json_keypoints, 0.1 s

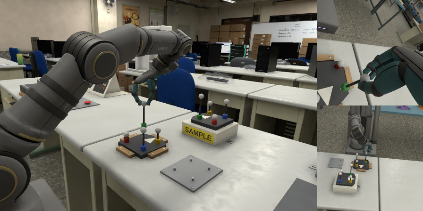R 474 91 142, 0 0 -100, -63 78 0, 14, tips 13 25 104, 18 52 105, 3 51 105. Base. Camera 34 -434 326, 67 69 -28, 72 -69 2
{"arm": {"points": [474.5, 91.7, 261.6, 484.6, 78.4, 141.6, 463.4, 104.5, 141.6], "thumb": [12.5, 25.2, 104.2], "index": [17.7, 51.9, 105.2], "middle": [3.3, 51.1, 104.8]}, "base": [0.0, 0.0, 0.000]}

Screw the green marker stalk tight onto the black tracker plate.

{"arm": {"points": [474.5, 94.4, 253.5, 480.9, 87.4, 133.5, 467.3, 102.2, 133.5], "thumb": [12.9, 30.3, 102.6], "index": [17.5, 48.7, 104.4], "middle": [3.4, 50.8, 104.4]}, "base": [0.0, 0.1, 0.000]}
